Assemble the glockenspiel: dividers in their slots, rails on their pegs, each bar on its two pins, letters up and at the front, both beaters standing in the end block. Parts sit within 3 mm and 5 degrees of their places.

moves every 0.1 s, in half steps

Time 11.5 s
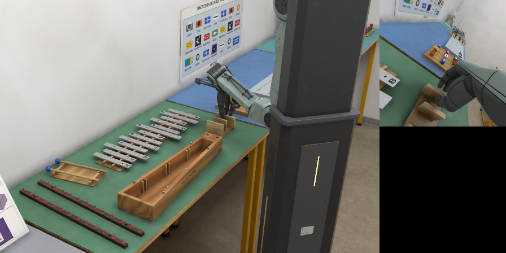C526 R546731758501600502554498584023t520535649i531577650m508577650r486548580e585688663

R500520500
R500516500
R500512500
hold
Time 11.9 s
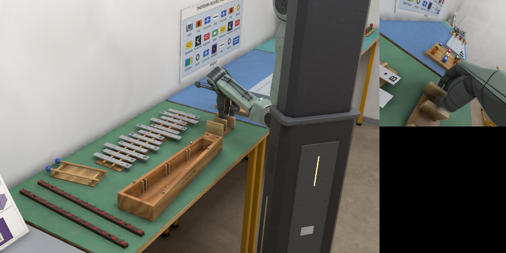C526 R546735758501600502554498584023t520535649i531577650m508577650r486548580e586688662

R500502500
R500502500
hold
hold
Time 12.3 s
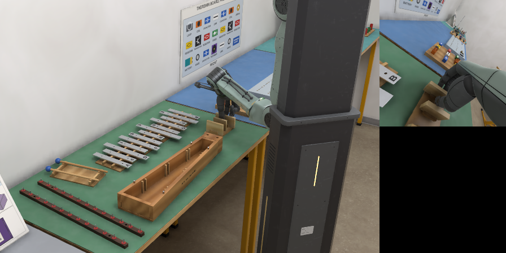C526 R546735758501600502554498584023t520535649i531577650m508577650r486548580e586688662

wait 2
Rt500504500i500497500m500497500
Rt500505500i500496500m500496500
Rt500505500m500496500
Rt500505500i500496500m500496500
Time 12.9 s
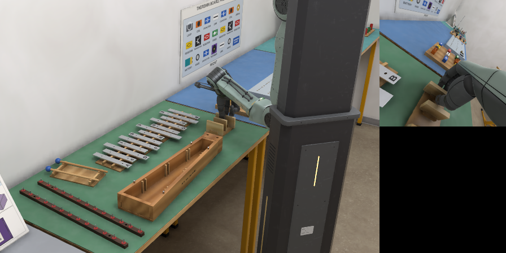C526 R546735758501600502554498584015t520539649i531574650m508574650r486548580e586688662

Rt499504500i500496500m500496500
Rt499504500i500496500m500496500
Rt500505500i499495500m500496500
Rt500500499i499495500m500495500
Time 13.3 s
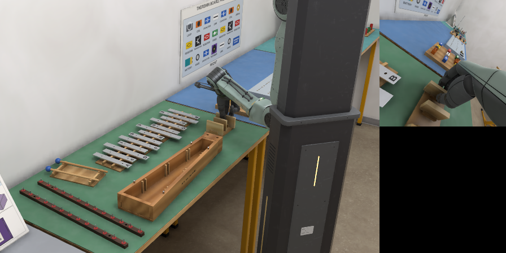C526 R546735758501600502554498584008t519543649i531570650m508570650r486548580e586688662

Rt500503499i499499500m500499500
Rt501509497i499498499m500498498r500501498
Rt502516495i499497498m500497497r500500496
Rt501515495i499495498m500495497
